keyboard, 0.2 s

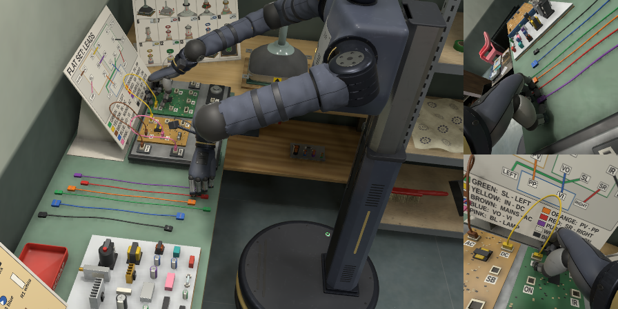R -179 1077 1500, -9 95 -30, -98 -3 20, 12, tips 15 28 125, 15 66 125, 6 44 74, -10 40 66, -21 39 60. L -27 1143 1154, 0 100 0, 13 0 99, 10, tips 17 -29 107, 17 -65 108, 6 -44 74, -10 -40 66, -21 -39 60. Base. Camera 1899, 5 65 76, 100 -7 0

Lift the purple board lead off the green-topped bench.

R> d1 r13 w6 thumb 0 -1 0 L> x7 thumb 0 -3 0 index 0 3 0
